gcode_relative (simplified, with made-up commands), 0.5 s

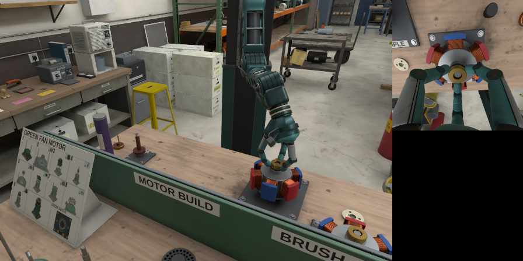R 514 108 901, 0 0 -100, -82 -58 0, 36, tips 0 -26 152, 22 13 153, -23 13 153. Base. Camera 1219 -12 1383, -87 -17 -47, -17 98 -3

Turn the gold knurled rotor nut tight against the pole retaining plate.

G91 G1 X-0.3 Y-0.6 Z-0.3 A-0.5 B-0.1 C60.3 S45.9
M100 (thumb) 0.0 -4.0 0.0
M100 (index) 5.4 3.0 -0.1
M100 (middle) -3.7 2.0 0.3
